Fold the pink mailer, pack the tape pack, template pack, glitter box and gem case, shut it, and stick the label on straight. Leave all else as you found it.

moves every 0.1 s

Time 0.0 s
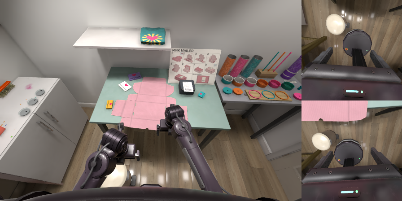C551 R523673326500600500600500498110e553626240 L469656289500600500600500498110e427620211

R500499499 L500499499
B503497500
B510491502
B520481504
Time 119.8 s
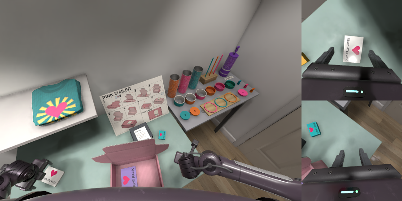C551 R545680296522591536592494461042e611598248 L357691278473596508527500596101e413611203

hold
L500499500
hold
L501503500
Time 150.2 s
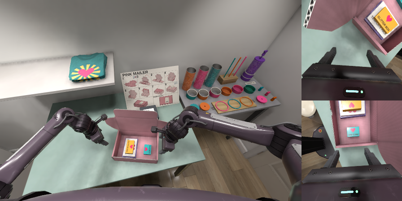C551 R512675311472596502507500600074e598589282 L428683326514599510558500419090e389603251

R504500513500503500500 L505499520500502500500 B485495513
R504500513500503500500 L506499520500502500500 B485495513
R504499513500502500500 L506499520500502500500 B485494513
R505499513500502500500 L506499520501503500500 B485494513
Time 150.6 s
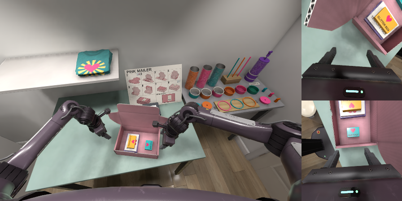C551 R513675318472596503511500599074e597589283 L430683336515598509555500417090e394604260

R506500512500503500500 L506498520501503500500 B485494513
R505499511500503500500 L507498519500502500500 B486495512
R504499512501502500500 L507499518500502500500 B486495512
R504499512501502500500 L506499518500502500500 B487495511
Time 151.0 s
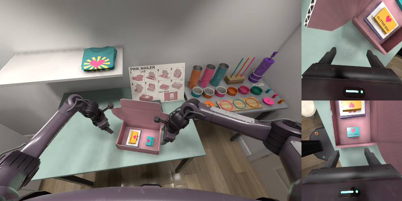C551 R515675323473596504515500599074e596588284 L433683345515598509552500415090e399604268

R504499510500502500500 L505499516500502500500 B487496511
R504499509500502500500 L505499514500502501500 B488496510
R504500508500502500500 L505499513501502501500 B490496509
R503499507500502500500 L505499511501502500500 B491497507
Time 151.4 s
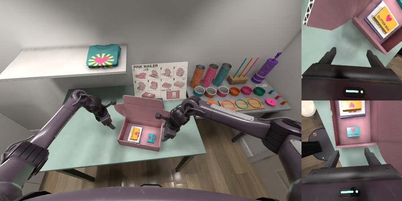C551 R517675328473596505518500598074e595588285 L435683351515598509549500413090e403603274

R503499506 L504499510 B492497506
R502500505500501500500 L503499508 B494498505
R502500503 L503499505500501500500 B495498505
L502499503
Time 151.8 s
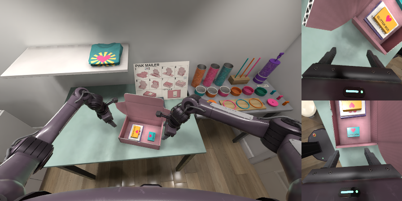C552 R517675330473596505519500598074e595587285 L436683355515598508548500412090e406602277

R501499500 L500499501 B498499501
hold
hold
hold
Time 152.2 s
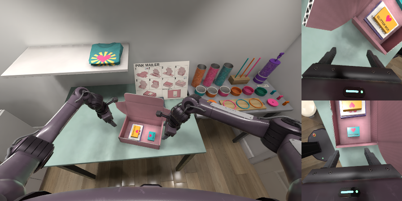C552 R517675330473596505519500598074e595587285 L436683355515598508548500412090e406602278

R509493500503499501517 L500504499504504499500
R520487502507498503500 L499508500508508498500
R532481504511498505500 L499508499510511496500
R539476507513498507500 L501504500510512495500
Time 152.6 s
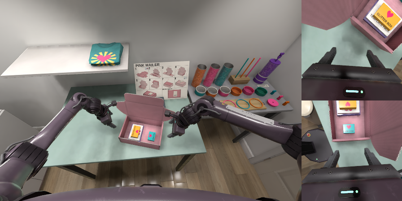C552 R528669332468593516517489598080e605584278 L436686355521596517536508407090e403603273

R536475515513498509500 L502501500510512495500
R528478520511499509500 L502498501510512494500
R518482523509500507500 L500496502509513493500
R509485521507500506500 L499493503508514493500
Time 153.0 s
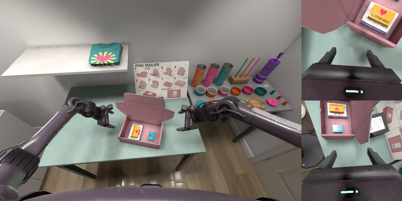C551 R538660341457585530518476595091e615578267 L436685357534591525519519404090e398603269

R503491513504499503500 L499490504507514493500
L499486505507513493500
L499482505506514493500
L500476505504515493500
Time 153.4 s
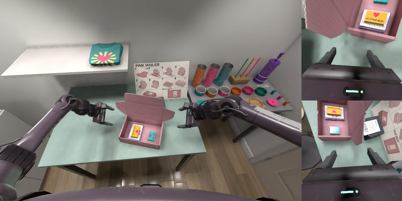C551 R539658343455584531517474595091e616577267 L436679359549584524500527404090e396600270

L499469508501515493500
L499466510499514493500
L498470509498512495500
L497477506498508497500e510475531
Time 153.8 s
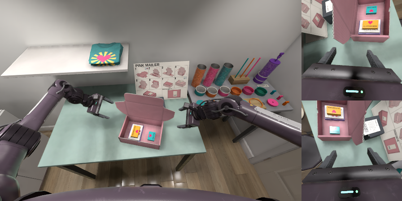C552 R539658343455584531517474595091e616577266 L435666364560579512484527405090e399592283

L498487502499504499500
hold
L500499497
hold
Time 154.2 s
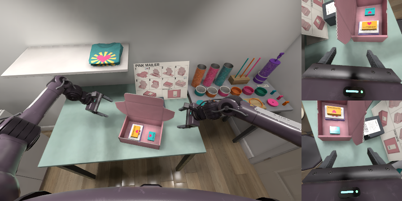C551 R539658343455584531517474595091e616577266 L434664364560579511482526405090e400588286

hold
hold
R499499499 L501499498
R499499499
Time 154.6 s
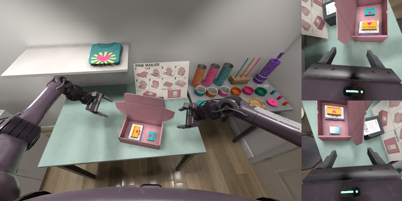C552 R538658343455584531517474595091e616577266 L434664364560579511482526405090e400588286

R499499499
hold
hold
hold
R493503501 L507502498
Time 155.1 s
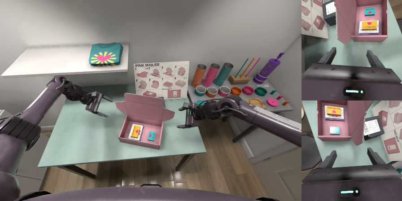C552 R538658343455584531517474595091e616577267 L434664364560579511482526405090e400588286

R486506503 L513505498e504500505
R481507504 L517507498e504500505
R481507505500501500500 L517507498500500500500e505500504
R481507504 L517507497
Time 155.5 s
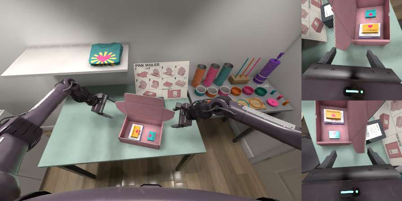C552 R530662345455584531518474595091e612581271 L441668364560579510482526405090e401588286

R484507503 L515505497
R491503502 L509502497
hold
L501499498
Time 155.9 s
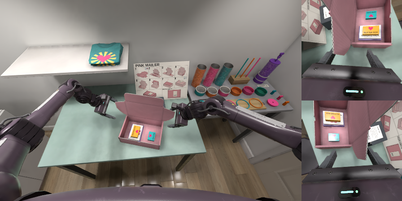C552 R526664347455584531518474595091e609583273 L444669364560579510482526405090e401590286

R500499498500500500460 L501499498500500500460
R500499499500500500460 L501499498500500500460
R500499499500500500460 L500499498500500500460
hold
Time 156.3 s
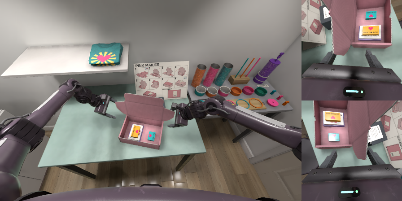C552 R526663347455584531518474595081e609583274 L444669364560579510482526405076e402590286

R500499499501500500460 L500499498500500500460
R501499499501500500460 L501499498500500500460
R501500498500500500460 L501499498500500500460
R500500498500500500460 L501498498500500500460
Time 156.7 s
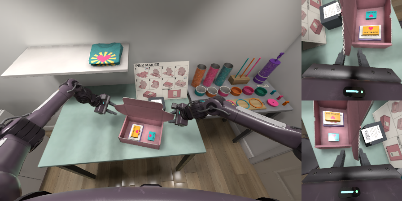C552 R526663347456584532518474595031e609583273 L444669364560579510482526405026e402590286

R500500499500500500462 L501499498500500500467
hold
L500499498
hold
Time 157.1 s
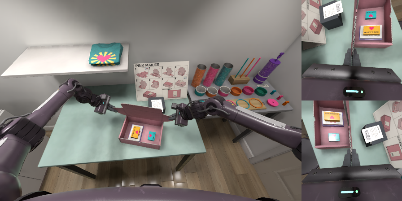C552 R526664347455584531518474595002e608583274 L444669364560579510482525405002e402590286

R500498499500501501500
R499499496500506501500 L501500495500494498500
R498500494501512502500 L501501492500488496500
R497500492501516503500e503504493 L501501490500484495500
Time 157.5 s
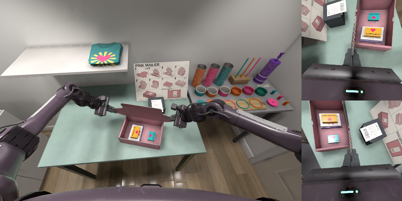C552 R526664345457583537530475592002e609584271 L444670362561578517495525403002e398592280

R497500492501518503500 L501501489500483495500
R496501492500519502500 L502501489500483495500
R496502493499519502500 L503502490499483495500
R496502495499518502500 L504502491499483495500
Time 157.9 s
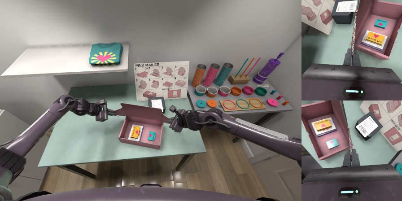C551 R525664343465581548555477580003e611586268 L444671359560574532522523405002e392598267

R496503494499518503500 L505501491500482495500
R495503494499518503500 L506501491500483495500
R494502493499518502500 L506500491500483495500
R494502494499518502500 L506500491500483495500
